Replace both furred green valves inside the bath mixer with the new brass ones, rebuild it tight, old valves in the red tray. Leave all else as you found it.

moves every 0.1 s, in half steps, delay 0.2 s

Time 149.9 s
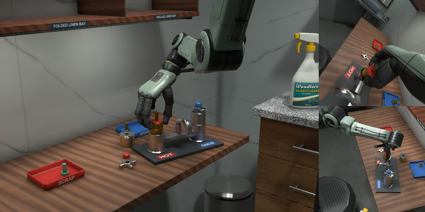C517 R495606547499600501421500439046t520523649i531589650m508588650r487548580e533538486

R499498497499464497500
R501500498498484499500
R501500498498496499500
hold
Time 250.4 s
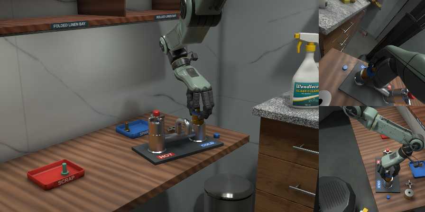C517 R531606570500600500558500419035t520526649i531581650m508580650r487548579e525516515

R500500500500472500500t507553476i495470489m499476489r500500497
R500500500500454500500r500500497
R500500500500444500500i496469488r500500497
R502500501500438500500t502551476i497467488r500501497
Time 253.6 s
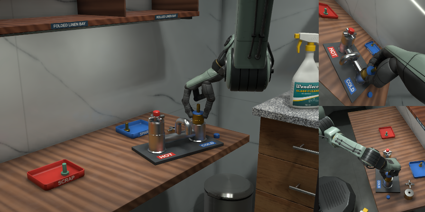C517 R531606570500600501410500543029t520531648i532578650m508580649r487551568e549548476

R500500500497422501500
R500500500498424499500
R498500499498432499500
R498500499498438499500
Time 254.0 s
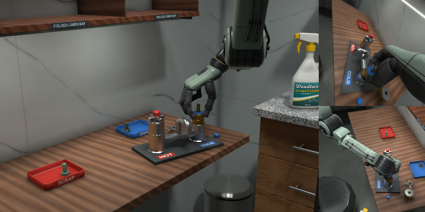C517 R531606570500600501401500483029t520531648i532578650m508580649r487551568e550537495

R498500499498442499500
R498500499498450499500
R498498499498462499500
R498498499500480500500
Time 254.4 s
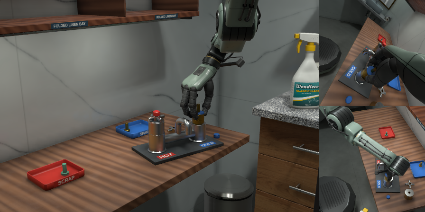C517 R531606570500600500421500439029t520531648i532578650m508580649r487551568e547522511

hold
hold
Rt502535488i496480493m500483493
R498500499500502500500t500509498i499495499m500496499
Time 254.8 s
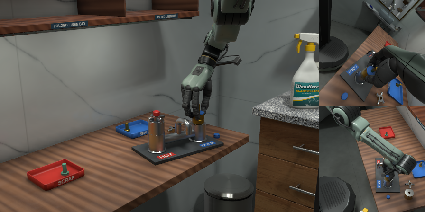C517 R531606570499600500433500425029t520531648i532578650m508580649r487551568e545515517

Rt500499500i500501500m500501500
R500500500501502498500
Ri499501500
R500500500500506500500t500500499i499501500m500501500
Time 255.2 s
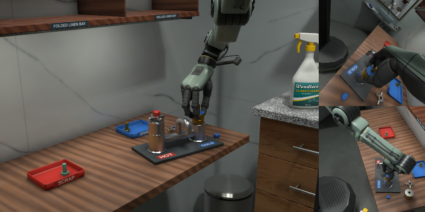C517 R531606570500600500433500426032t520529649i533579651m507581650r487551568e545515517

R500500500500522500500t500498500i500503500m500503500
R500500500500540500500t500495500i499508499m500508500r500498504
R501500498500552500500t499494500i498510499m500509500r500499506
R501500498500560500500t499497500i498506499m501505500r500499506
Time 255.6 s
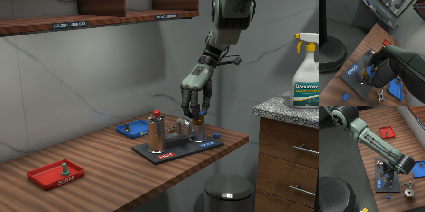C517 R531606570500600500427500432037t520527648i533582651m507583650r487551568e546519514

R500502500500566500500i499501500m501501500r500499507
R498502499502570501500t500501500m500498500r500499506
R500500500502574501500r500499504
R501500498502578501500t500501500m500499500
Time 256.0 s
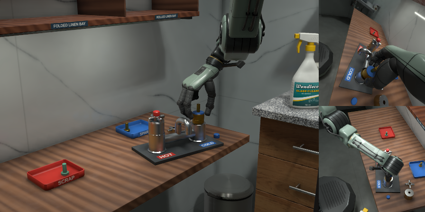C517 R531606570501600500404501470049t519522649i531590650m508590650r487549575e549533500

R499500497502578501500r500500501
R499502497500578500500
R500502500500578500500
R500502500503574499500
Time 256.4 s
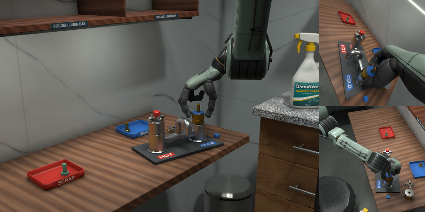C517 R531605570500600500404500529047t519523649i531589650m508589650r487548579e549546481

R500502500503570499500
R500502500501566498500
R500502500501562498500
R499502502501558498500
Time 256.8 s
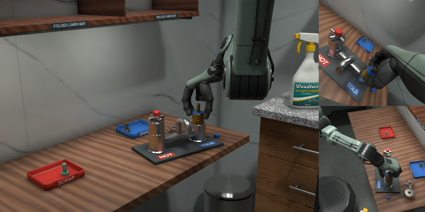C517 R530605570500600500435500576047t519523649i531589650m508589650r487549580e546553465

R499500502501556498500
R500500500501554498500
R500502500500554500500
R500502500500554500500
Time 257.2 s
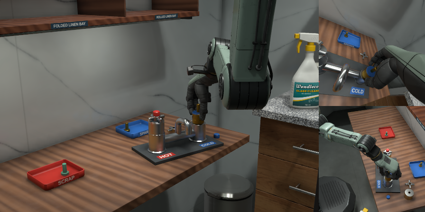C517 R531605570500600500476500597047t519523649i531589650m508589650r487549580e543555456

R500500500501554498500
R500500500501556498500
R497500501498558499500
R497500501498560499500
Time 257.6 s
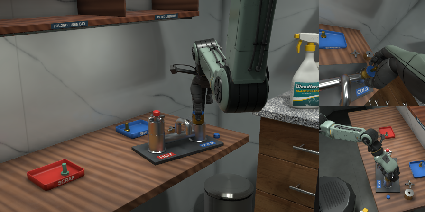C517 R531606570500600500518500598047t519523649i531589650m508589650r487549580e540555454

R499500502500562500500
R500502500500566500500
R500500500498572499500
R499500502498576499500
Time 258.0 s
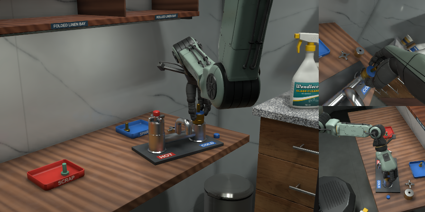C517 R531606570500600501560500580047t519523649i531589650m508589650r487549580e537554459

R499500502497578501500
R497500501497580501500
R500500500497580501500
R500500500497578501500
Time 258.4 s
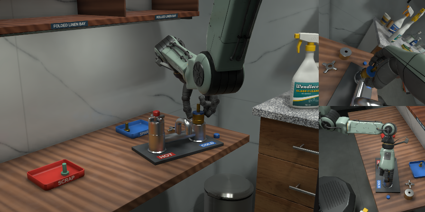C517 R531606570500600501594500534047t519523649i531589650m508589650r487549580e530549473

R500500500497578501500
R500498500497576501500
R500498500497572501500
R500498500499566502500
